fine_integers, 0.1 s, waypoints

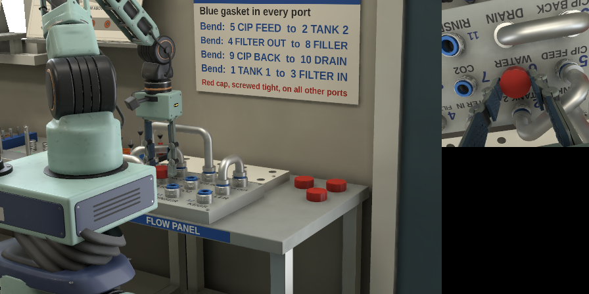R 439 158 71, 0 0 -100, -9 100 0, 45. Base. Camera -889 -911 527, 81 54 -24, 55 -83 -2
43929,15789,7055,1464,-31377,-11,4502,0,0,0

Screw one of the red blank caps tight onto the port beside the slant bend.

43867,15706,6787,1569,-31304,54,5522,-31,3,-3
